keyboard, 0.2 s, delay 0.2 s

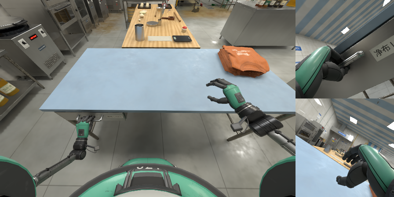R 312 370 329, -33 62 72, -18 -78 59, 49, tips 15 15 124, 21 79 126, 4 79 126, -12 80 122, -28 82 109. L -374 616 306, 2 42 91, 1 91 -42, 0, tips 15 -47 121, 21 -50 125, 5 -45 122, -12 -43 120, -27 -61 109. Base. Head 0 48. Camera 1334, 0 79 61, 100 0 0

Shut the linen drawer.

R> x1 L> a1 r1 s6 B 0 0 -0.1
